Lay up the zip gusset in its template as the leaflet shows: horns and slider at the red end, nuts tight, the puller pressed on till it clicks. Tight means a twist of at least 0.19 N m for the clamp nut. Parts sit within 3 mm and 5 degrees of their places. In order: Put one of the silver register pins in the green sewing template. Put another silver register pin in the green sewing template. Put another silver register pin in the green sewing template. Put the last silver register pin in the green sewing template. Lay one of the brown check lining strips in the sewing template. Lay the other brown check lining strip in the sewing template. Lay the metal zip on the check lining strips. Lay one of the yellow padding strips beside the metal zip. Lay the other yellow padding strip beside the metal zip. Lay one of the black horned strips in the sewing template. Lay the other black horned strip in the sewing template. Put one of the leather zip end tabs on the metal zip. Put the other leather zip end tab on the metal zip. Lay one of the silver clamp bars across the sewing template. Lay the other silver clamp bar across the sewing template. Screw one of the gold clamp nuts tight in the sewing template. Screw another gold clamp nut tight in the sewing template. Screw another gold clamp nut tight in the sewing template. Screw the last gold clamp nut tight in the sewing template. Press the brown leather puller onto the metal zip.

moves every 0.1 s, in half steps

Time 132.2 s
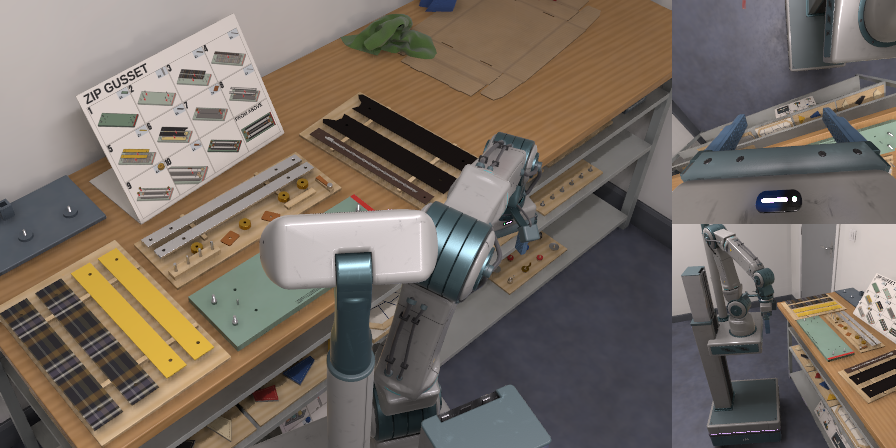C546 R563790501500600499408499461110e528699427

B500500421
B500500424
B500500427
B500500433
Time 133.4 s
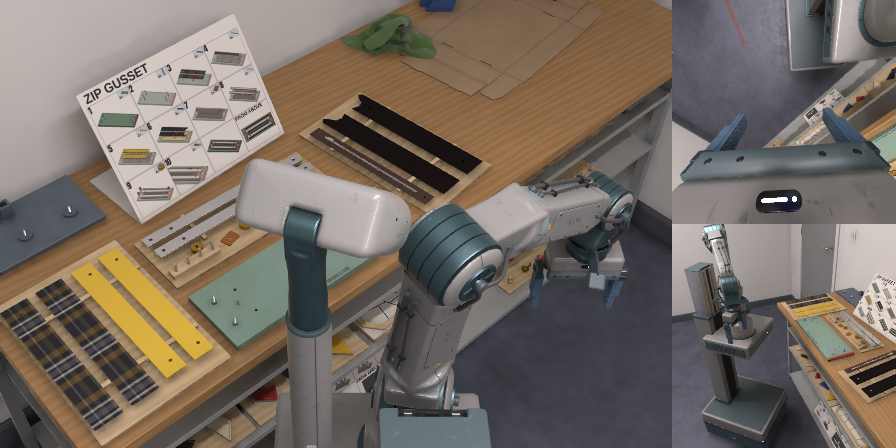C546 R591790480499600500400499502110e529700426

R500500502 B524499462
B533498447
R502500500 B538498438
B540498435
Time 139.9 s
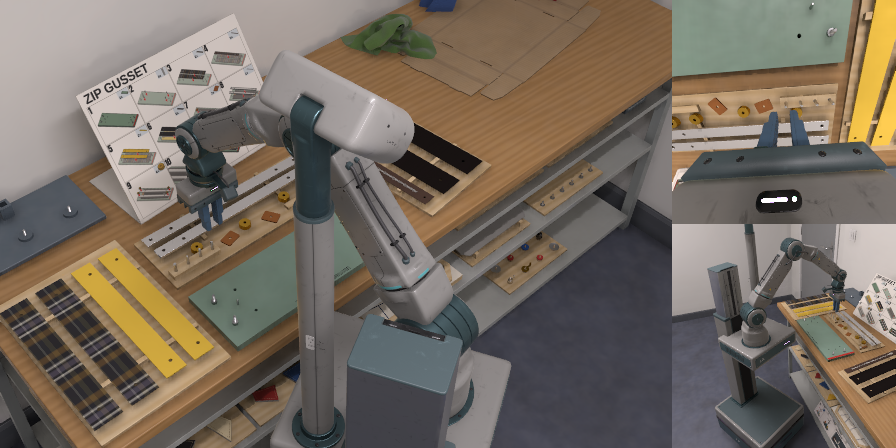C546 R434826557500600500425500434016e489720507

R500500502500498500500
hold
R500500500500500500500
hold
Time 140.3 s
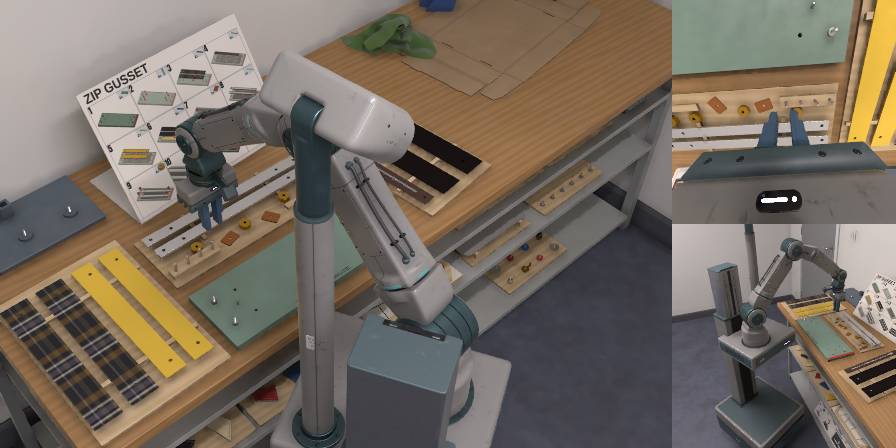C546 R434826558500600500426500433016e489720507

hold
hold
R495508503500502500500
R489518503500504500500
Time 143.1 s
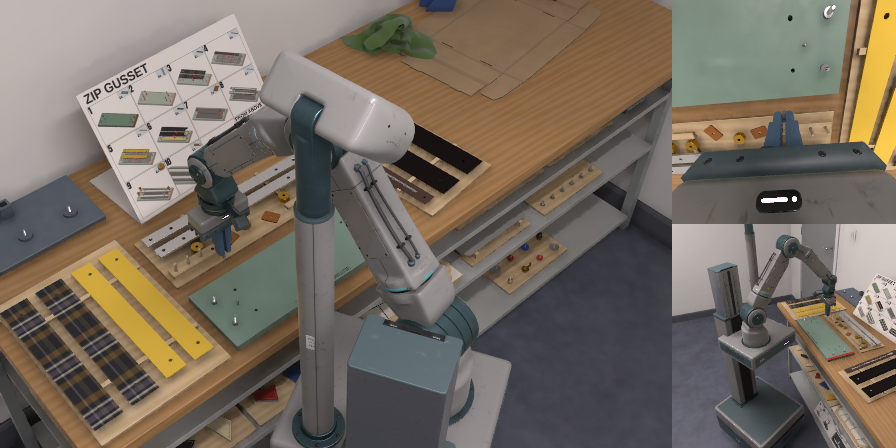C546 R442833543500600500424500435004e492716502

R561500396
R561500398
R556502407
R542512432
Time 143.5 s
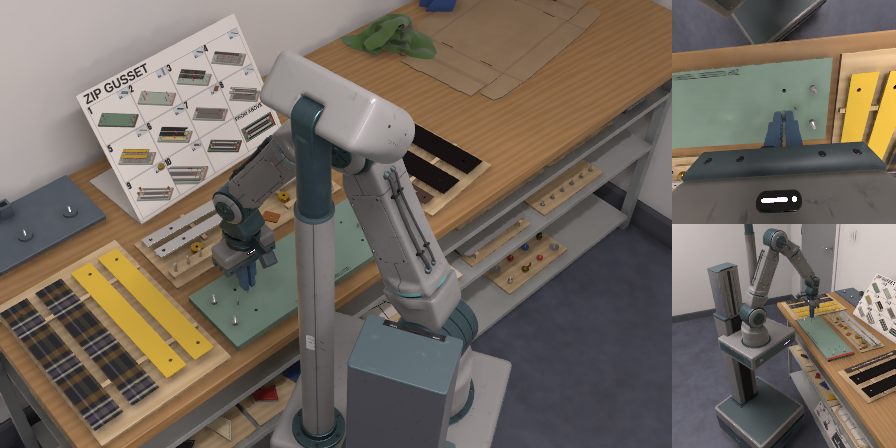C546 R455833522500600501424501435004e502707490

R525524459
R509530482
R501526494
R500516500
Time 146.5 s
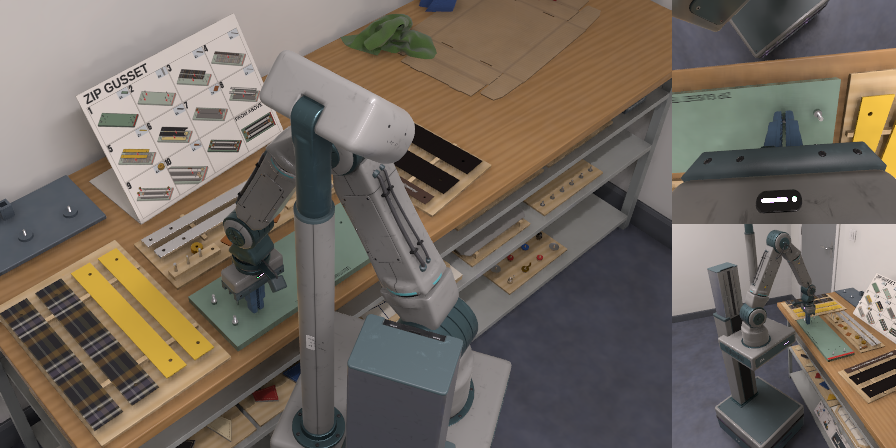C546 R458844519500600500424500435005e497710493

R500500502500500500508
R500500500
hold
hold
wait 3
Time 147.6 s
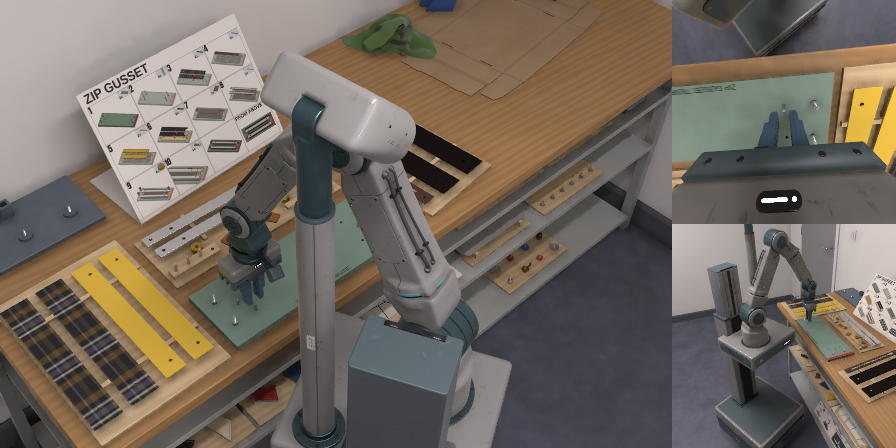C546 R456837521500600500424500435015e501708491

R456484551
R438494573
R427498587
R424500590
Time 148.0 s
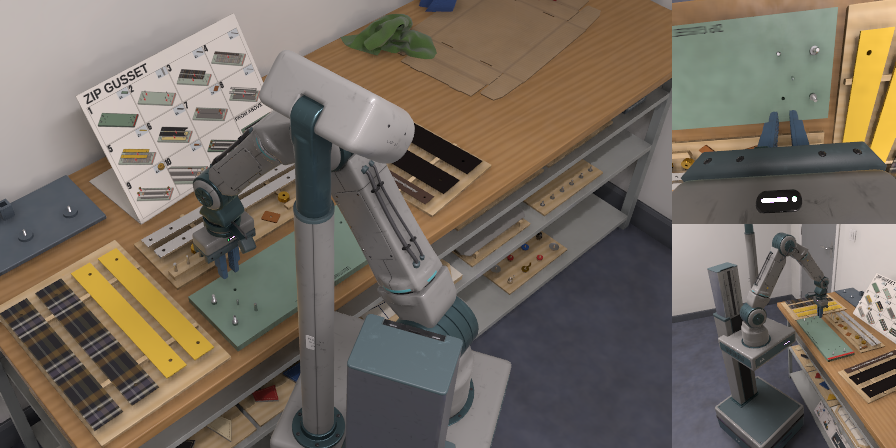C546 R442836537500600499424500435015e494713498

R425500586
R431500579
R448502561
R468504537502500500500
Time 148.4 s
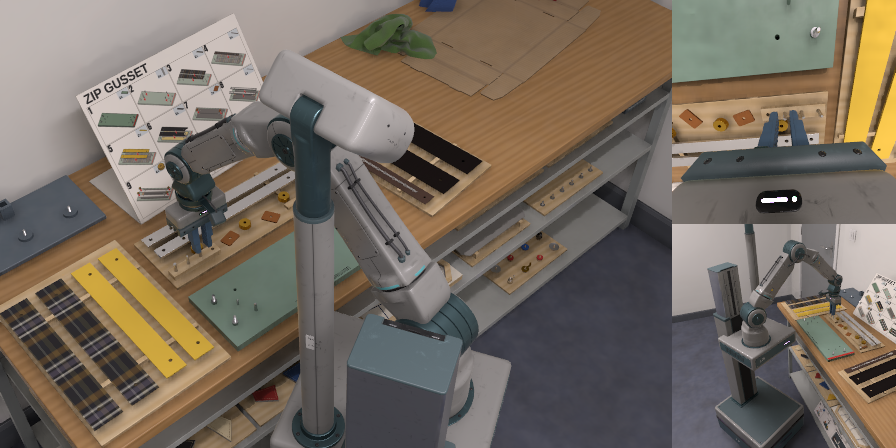C546 R429836551500600499424500435015e485723508

R485502517
hold
hold
hold
hold
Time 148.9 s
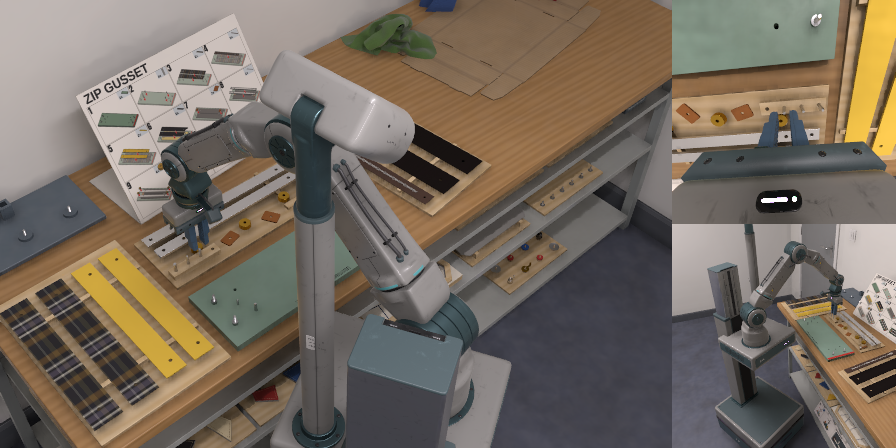C546 R427837553500600500424500435015e484725509

R500500500
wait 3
R500512500
R500524500
R500530500
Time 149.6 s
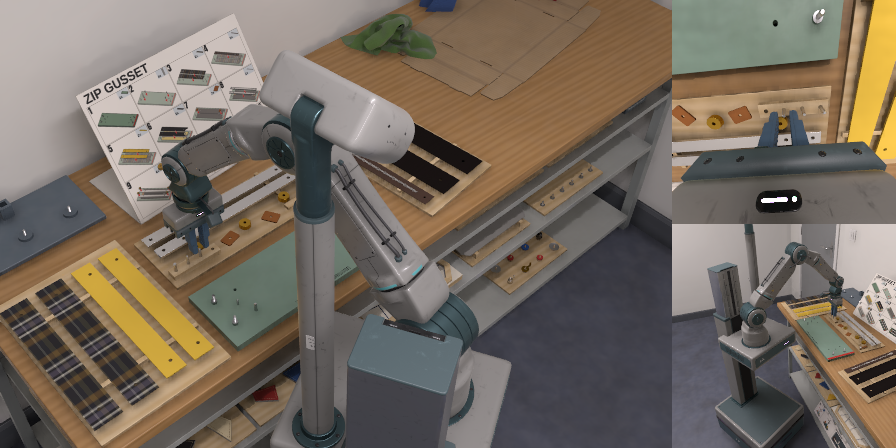C546 R427840553500600500424500435015e483726510

R500528500
R500516500
hold
hold
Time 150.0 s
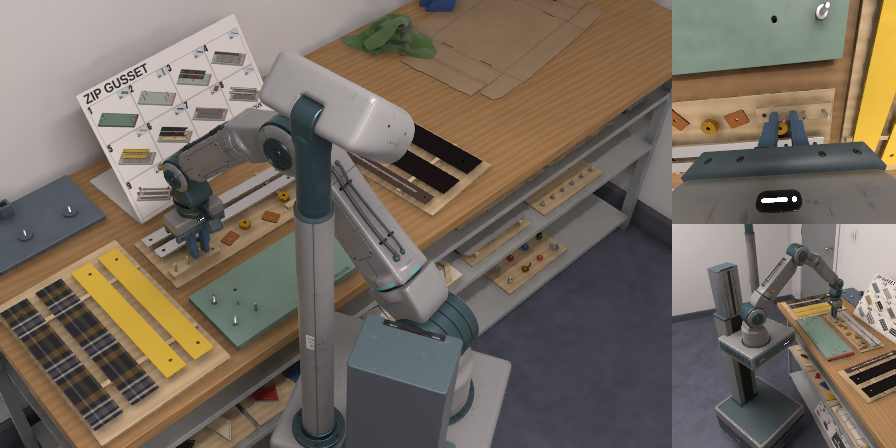C546 R427843553500600500424500435015e481728511

R500500500500500500485
R500500500
hold
hold
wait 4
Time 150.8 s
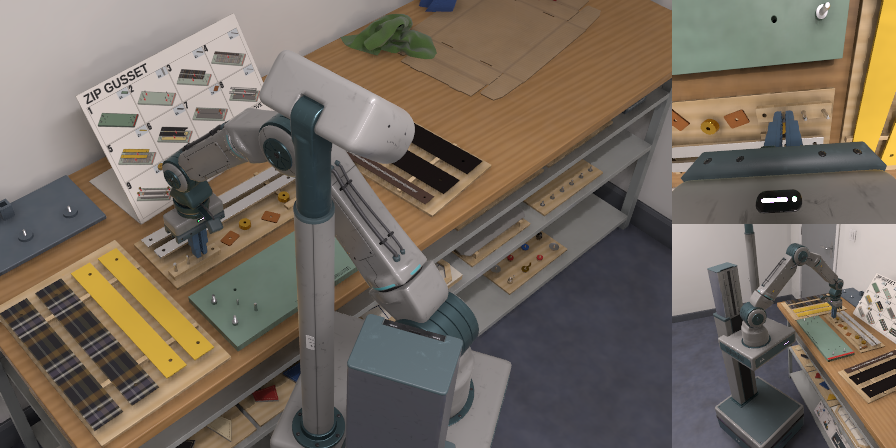C546 R427843553500600500424500435004e481728511

R502484500
R502466499
R509454488
R520452476
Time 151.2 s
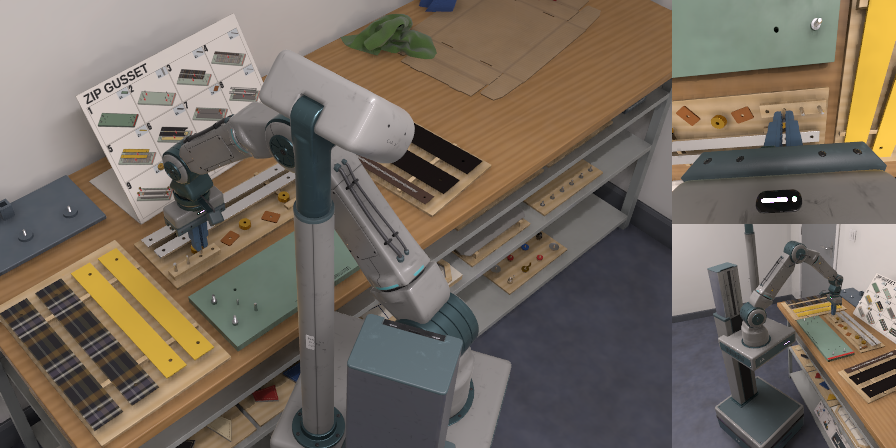C546 R428836552500600500424500435004e484725509

R541468453
R558488432
R565498423
R562502427
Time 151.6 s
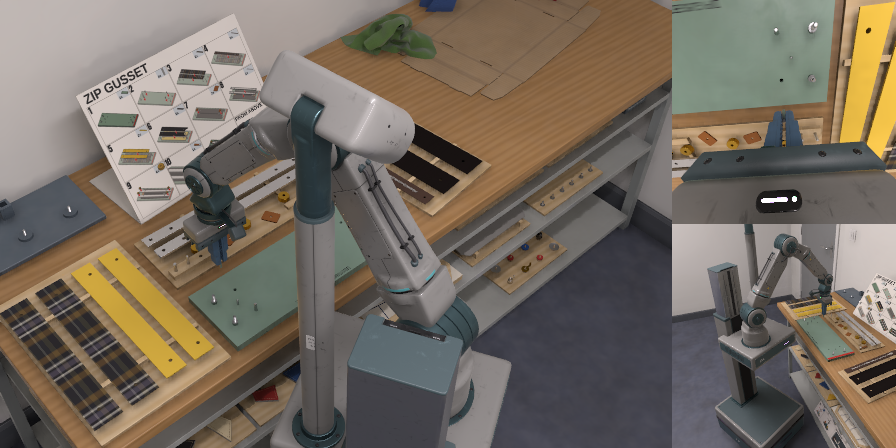C546 R441833538500600501424500435004e493715500

R546514448e518478469
R526524469
R509528488
R503526497
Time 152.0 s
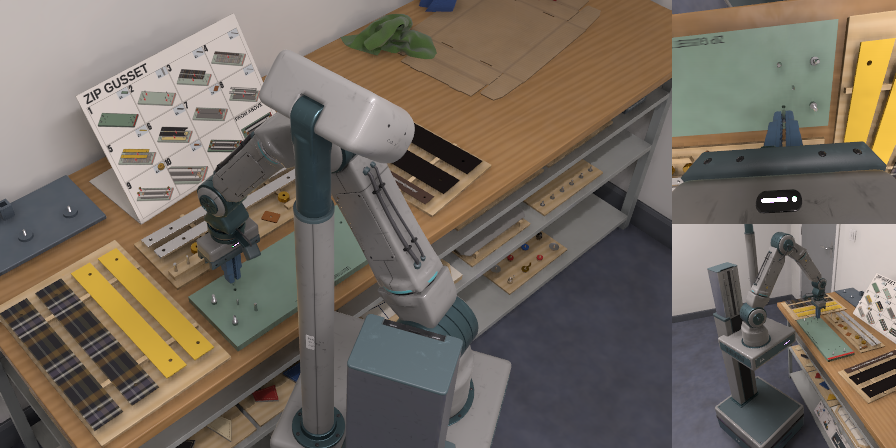C546 R446838532500600500424500435004e494712497

R502516499
hold
hold
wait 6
R500500500
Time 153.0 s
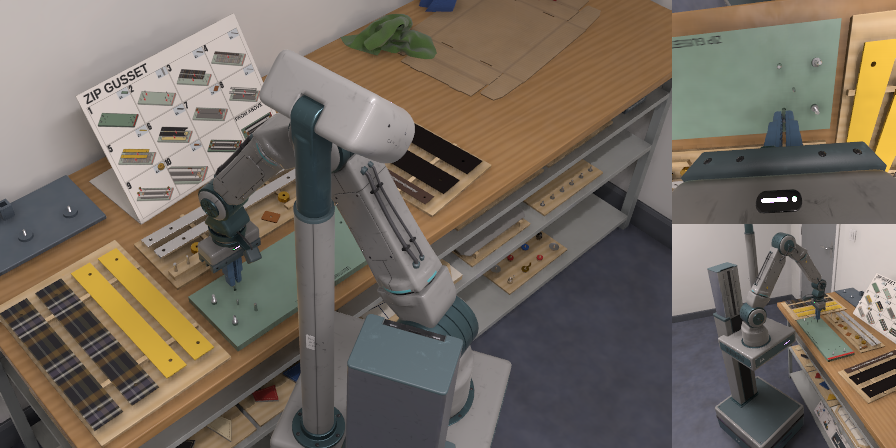C546 R446839532500600500424500435004e493713497

R500504500
R500508500
R500510500
R500510500
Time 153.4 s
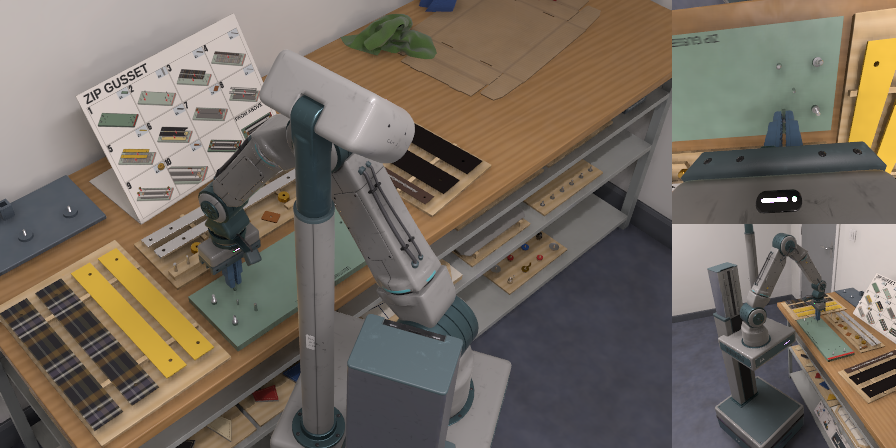C546 R446841532500600500424500435004e493714498

R500510500
R500510500
R500510500
R500510500
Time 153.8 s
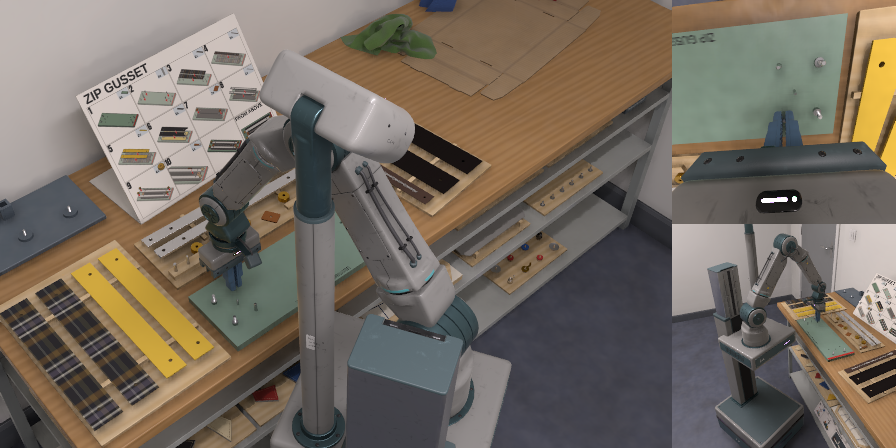C546 R446843532500600500424500435004e491715499

R500510500
R500508500
R500500500
hold
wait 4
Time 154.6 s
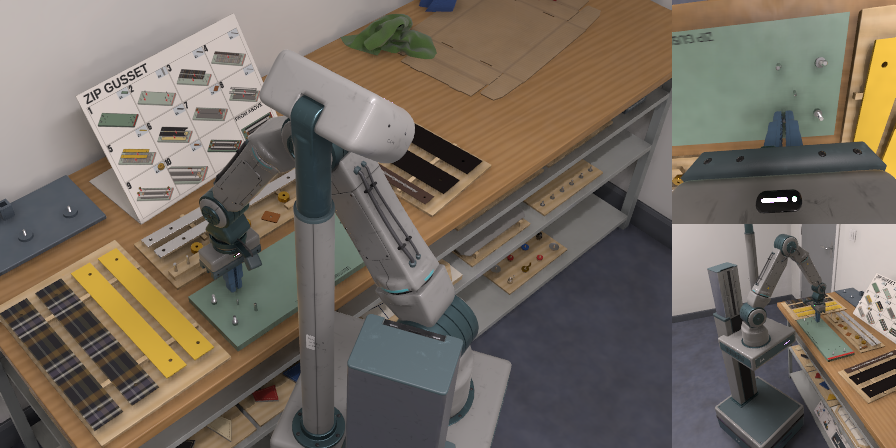C546 R446844532500600500424500435004e491715499

R500500500500500500515
R500500500500500500508
hold
hold
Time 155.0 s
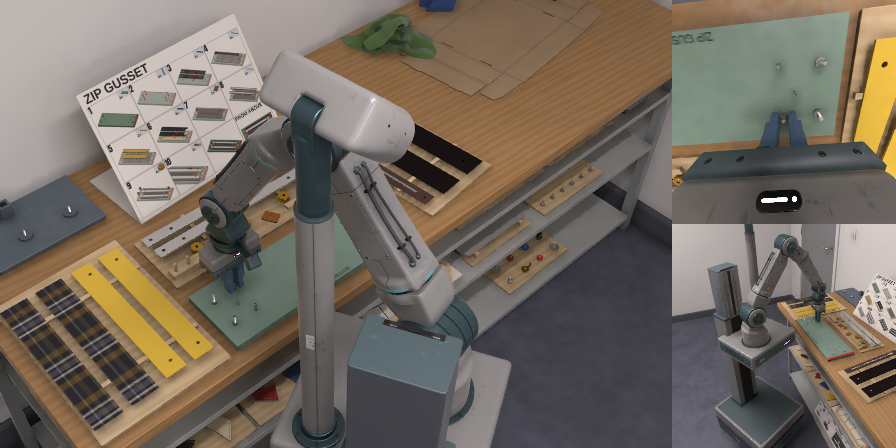C546 R446844532500600500424500435012e491715499

hold
hold
R500484500
R500468502500500500503
R490462508
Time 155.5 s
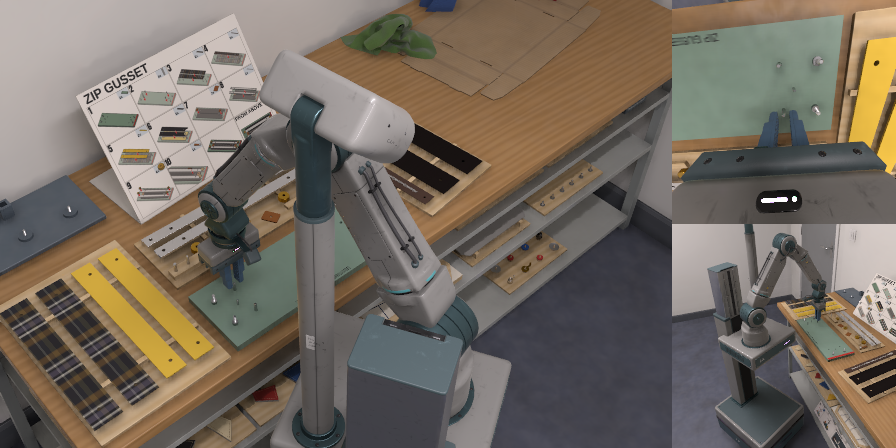C546 R446839532500600500424500435015e493714498

R475468516
R450480535
R430492550
R417500558
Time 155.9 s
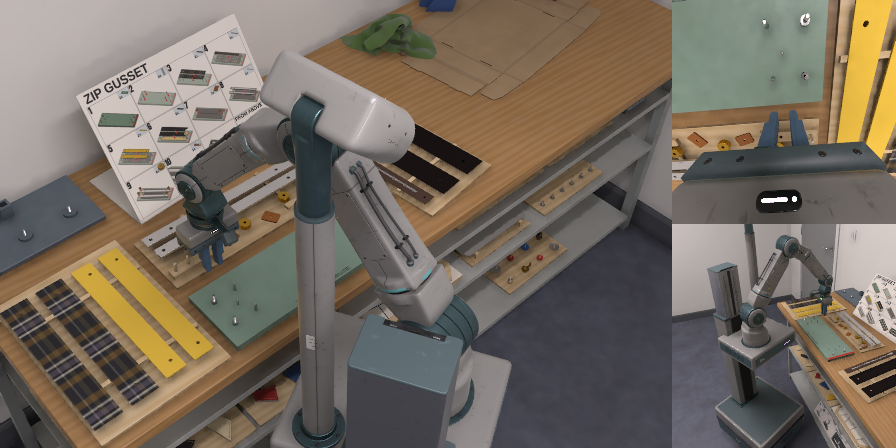C546 R433836540500600500424500435015e489717501

R420502556
R440502543
R462504528
R483502512
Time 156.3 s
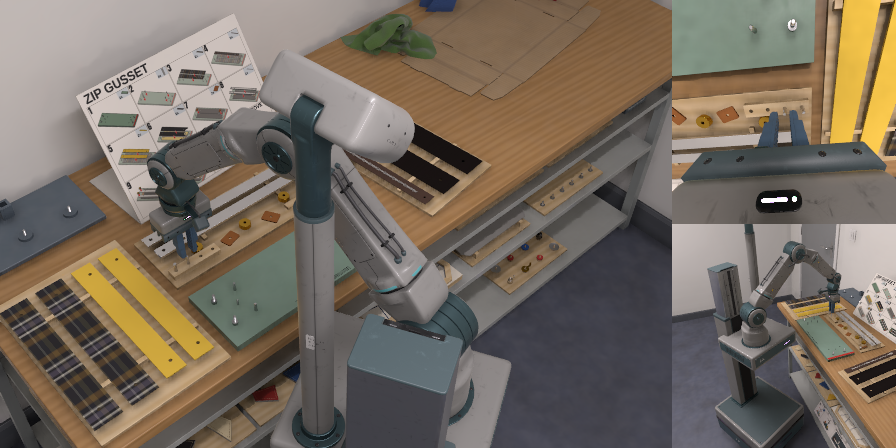C546 R421837548501600500424500435015e481726507

hold
hold
hold
hold
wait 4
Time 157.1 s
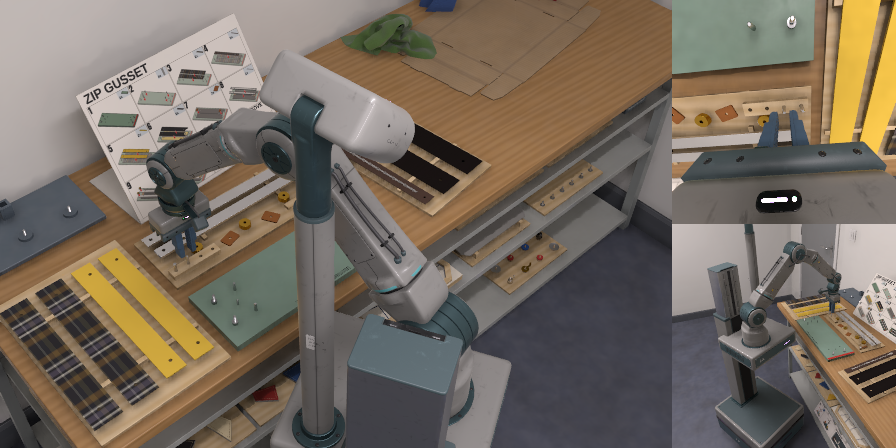C546 R421837548500600500424500434015e481726507

R500514500
R500526500
R500530500
R500526500
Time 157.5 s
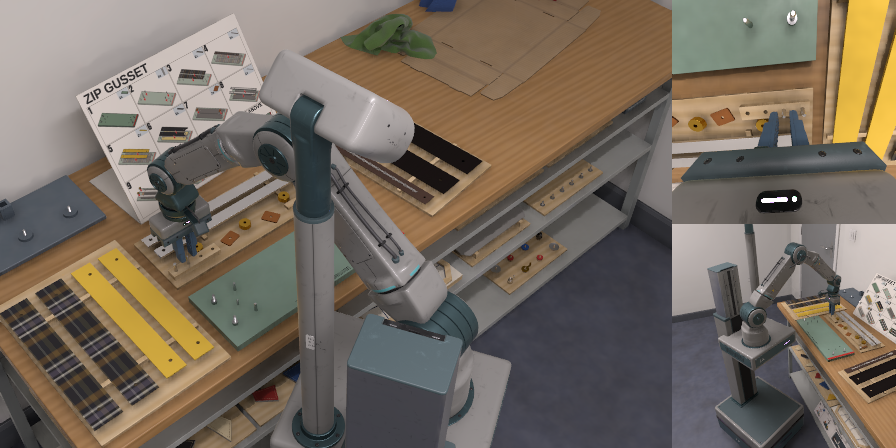C546 R421840548500600500424500435015e479728508

R500516498
hold
R500500500
R502500500500500500485
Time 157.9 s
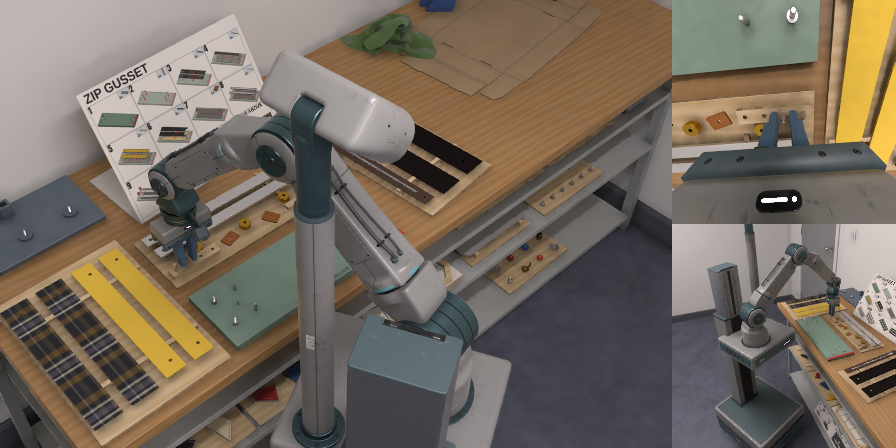C546 R421843548500600500424500435015e478729509

hold
R500498500
hold
hold
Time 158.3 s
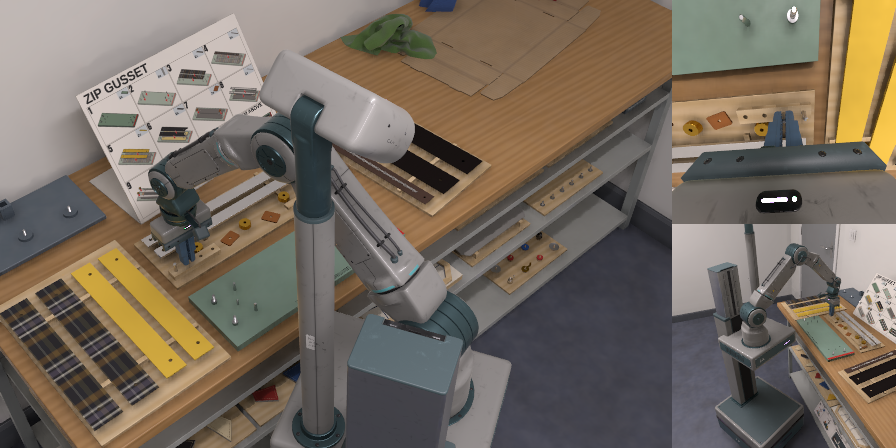C546 R421843548500600500424500435004e478729509

hold
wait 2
R500482500
R504462501
R520452503
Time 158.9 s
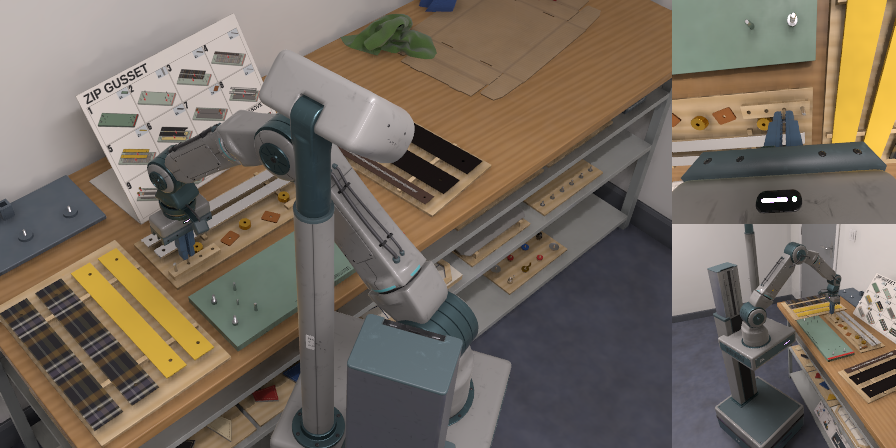C546 R422838548500600500424500434004e480727508

R542454506
R575470513
R605490516
R619500520
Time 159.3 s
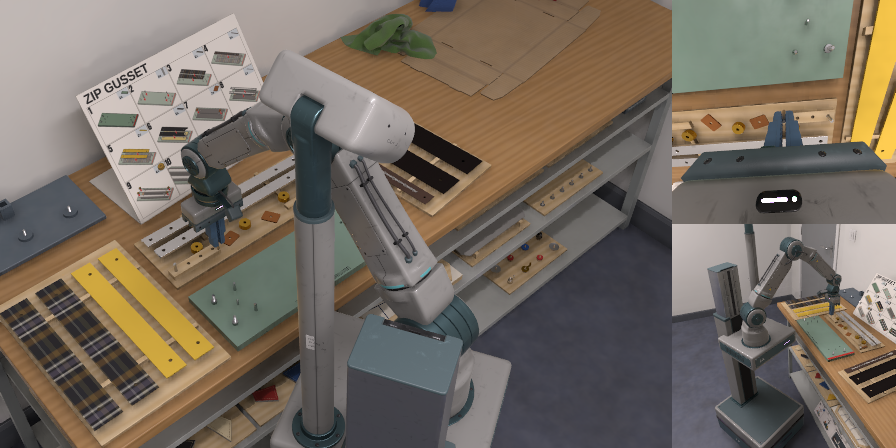C546 R440833552500600500424500435004e490719506

R623500521
R625500521
R625500521
R625500521e553478495
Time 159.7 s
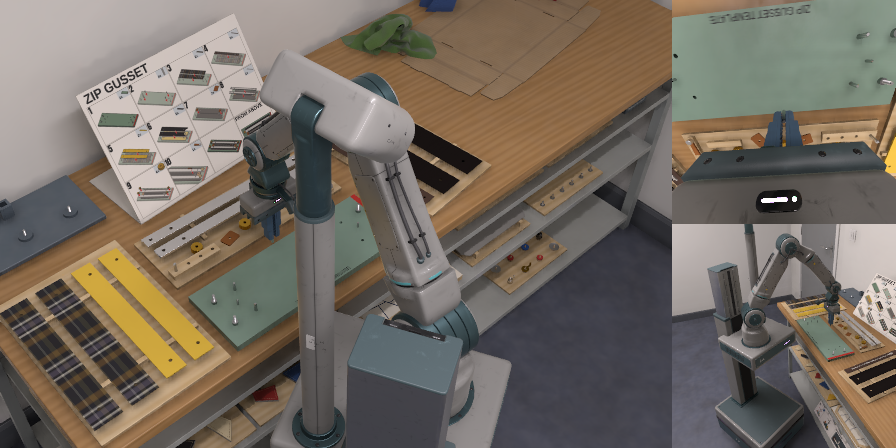C546 R467833557500600500424500435004e505712507

R625500521
R625500521
R625500521
R619500520
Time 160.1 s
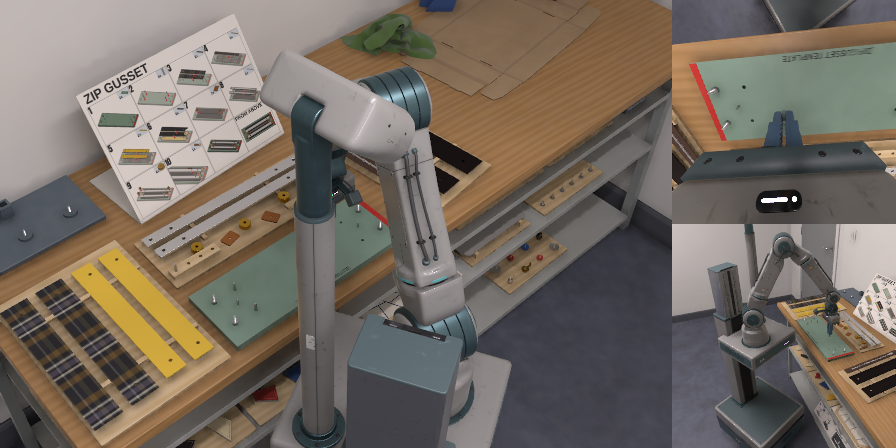C546 R491833561500600500424500434004e516709506

R611502518
R583512513
R551522509
R522528503
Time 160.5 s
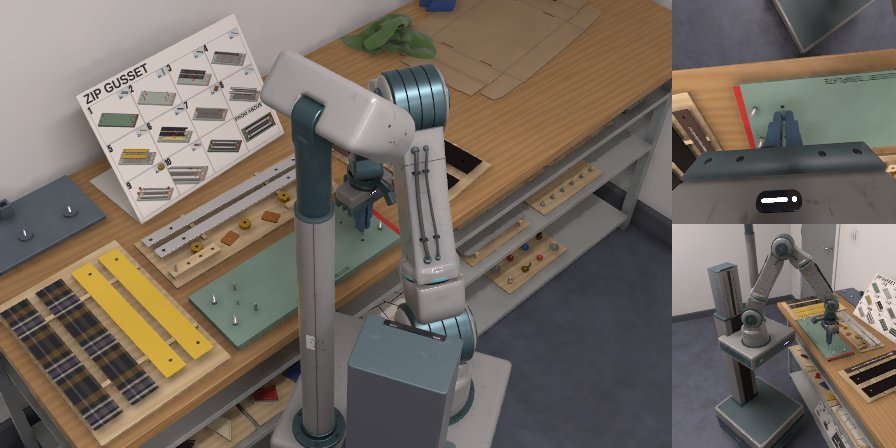C546 R510836564500600500424500435004e523708509

R506528501
R500516502
hold
hold
hold
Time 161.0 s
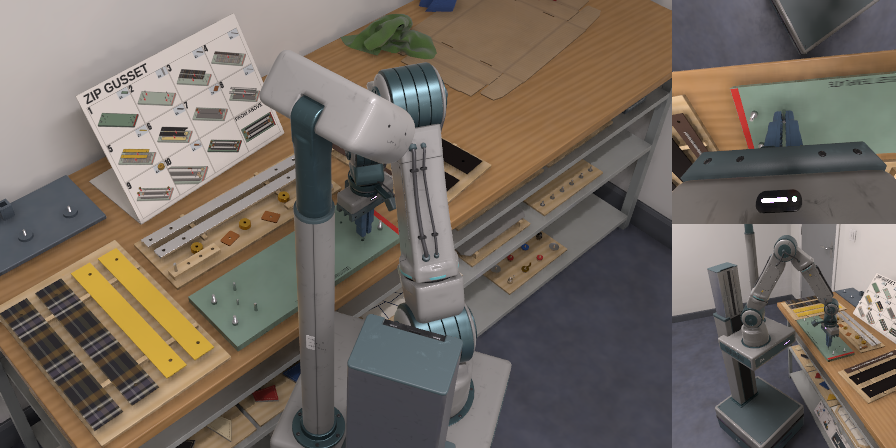C546 R510839565500600500424500435004e523710512

R500500500
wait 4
R500502500
R497504503
R497506503
R498508501
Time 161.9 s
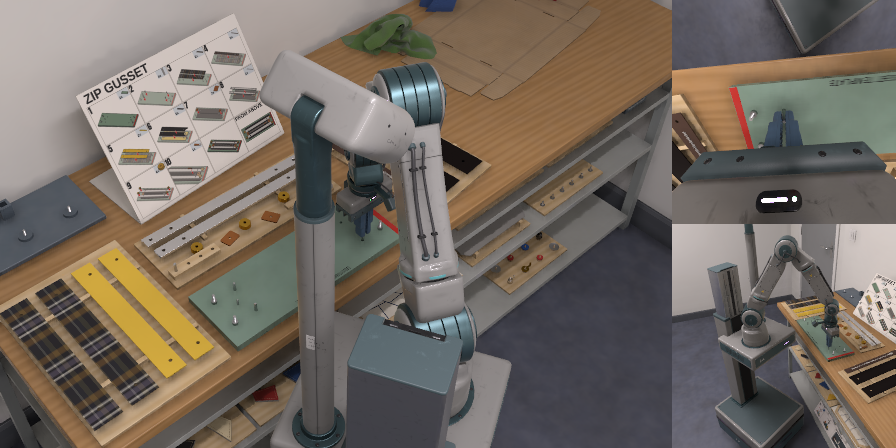C546 R510840565500600500424500435004e522710512

R500510500
R500510500
R500512500
R500512500
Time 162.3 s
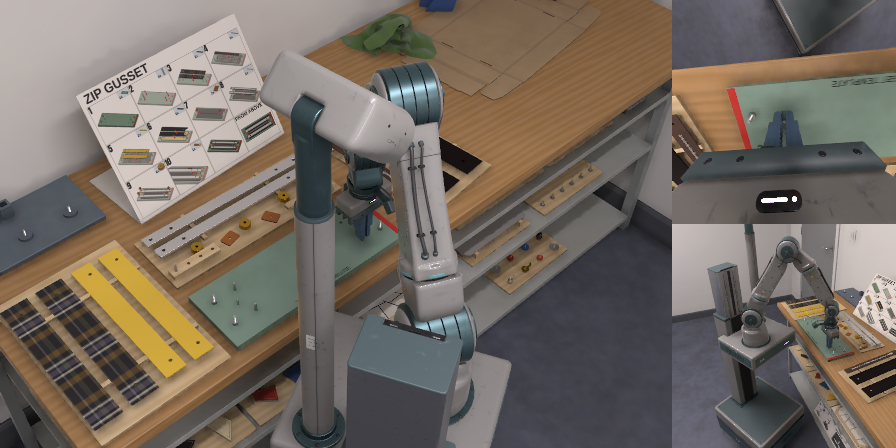C546 R510842565500600500424500435004e522711514

R500510500
R500508500
R500508500
hold
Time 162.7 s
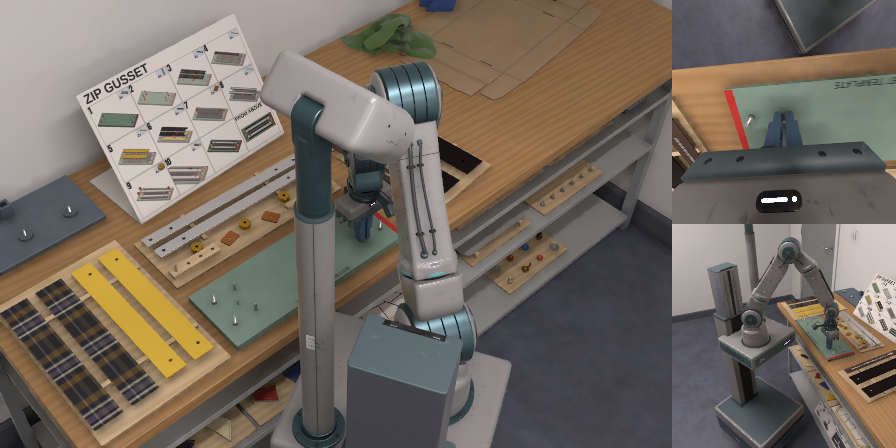C546 R510844565500600500424500435004e521712516

R500500500
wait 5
R500500500500500500515
R500500500500500500508
hold
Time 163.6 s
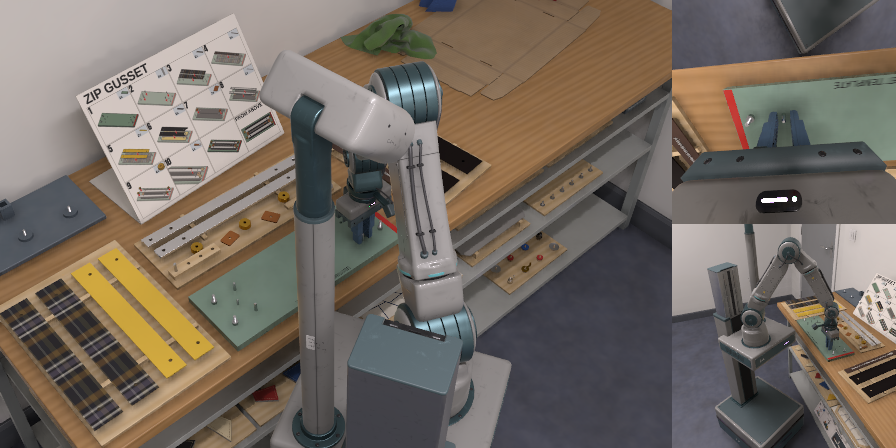C546 R510844565500600500424500435017e521712516

hold
hold
hold
R500484500
R498468500500500500503
